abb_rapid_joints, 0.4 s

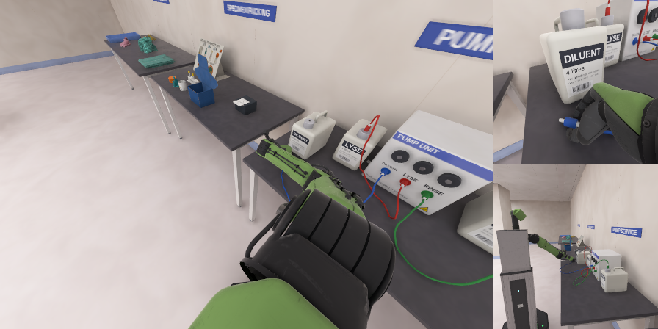R joints 3 50 73 -83 149, 381 -685 14, 41 -48 -78, -78 -63 -2, 13, tips 15 27 124, 16 67 125, 6 43 74, -10 40 66. Torso joints 686. Base. Head -50 48. Camera 100 -60 640, 43 -51 -74, -77 -64 0
MoveAbsJ [3.0,50.5,73.0,-83.3,148.6], vmax, fine, tool0;
g_MoveTo 13.4;
Set_thumb [15.2,26.7,124.1];
Set_index [15.5,66.8,125.3];
Set_middle [6.0,43.4,74.0];
Set_ring [-10.1,40.5,66.0];
Set_torso [686.5];
Set_base [0.0,0.0,0.0];
Set_head [-49.9,48.0];

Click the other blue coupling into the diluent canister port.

MoveAbsJ [3.2,50.2,72.8,-83.1,148.5], vmax, fine, tool0;
g_MoveTo 6.2;
Set_thumb [15.3,31.8,124.1];
Set_index [15.6,60.7,125.5];
Set_middle [5.9,43.4,73.6];
Set_ring [-10.1,40.0,65.4];
